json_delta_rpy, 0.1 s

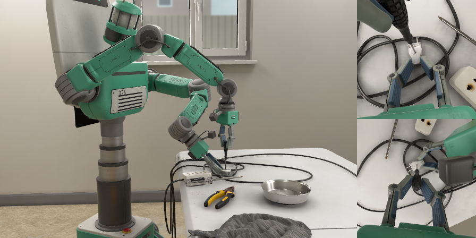R 588 -90 855, 0 0 -100, -84 54 0, 16. L 559 -97 758, 68 14 -72, 20 -98 0, 17. Base. Camera 1001 -1444 1168, -41 90 -15, 91 41 -1

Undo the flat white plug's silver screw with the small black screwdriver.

{"right": {"position": {"x": -0.5, "y": 0.5, "z": -0.1}, "rotation": {"roll": 0.1, "pitch": 0.0, "yaw": 11.8}, "grip": 0.07}, "left": {"grip": 0.08}}
